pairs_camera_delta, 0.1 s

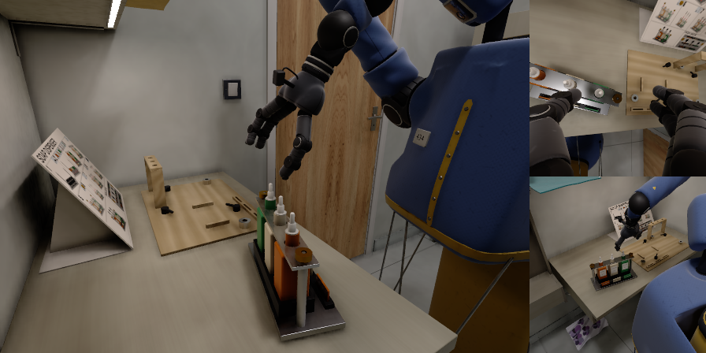R 12 -52 613, -48 83 29, -44 -51 74, 119, tips 0 -73 177, 15 68 178, -15 69 178. Base. Camera 401, 0 -95 -31

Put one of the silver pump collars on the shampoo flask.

position x=-25 y=+7 z=+43 rotation rx=-3.9 ry=+9.7 rz=-5.5 grip=-16 thumb thumb_x=+0 thumb_y=+7 thumb_z=+0 index index_x=+0 index_y=-12 index_z=+0 middle middle_x=+0 middle_y=-12 middle_z=+0 | base forward=+0 left=+0 turn_left=+0.0
